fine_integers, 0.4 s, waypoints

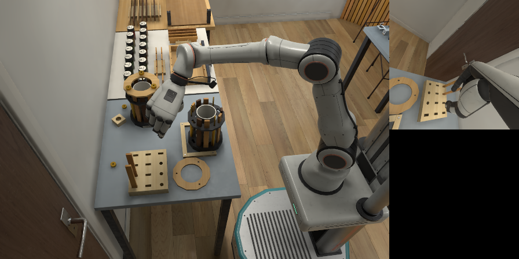R 645 -182 1076, 24 -6 -97, 48 87 7, 19, tips 22 36 177, 22 91 178, 9 62 105, -14 57 94, -31 55 85. Base. Camera 618 544 1950, -8 -63 -77, -99 12 0
64479,-18177,107648,7346,27921,19,1931,2157,3603,17674,2183,9126,17847,913,6202,10503,-1409,5689,9388,-3061,5516,8485,0,0,0

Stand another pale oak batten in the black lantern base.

72880,-12060,106836,3035,27851,432,618,2165,4669,17478,2299,7744,17548,912,6202,10303,-1409,5789,9188,-2961,5616,8285,3,-4,1
